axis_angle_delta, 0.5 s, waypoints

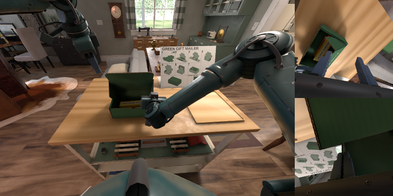R 521 -58 961, 95 -5 -31, 7 100 5, 2. L 524 180 1127, 29 -2 -96, 88 41 25, 56. Base. Camera 114 -5 1283, 77 -5 -64, -6 -100 0

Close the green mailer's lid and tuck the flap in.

right position: 0.0 0.0 0.0; rotation: -0.27 -0.86 -0.44 0.6; gripper: 0.0
left position: 2.8 -10.7 -0.5; rotation: 0.28 0.26 -0.92 22.1
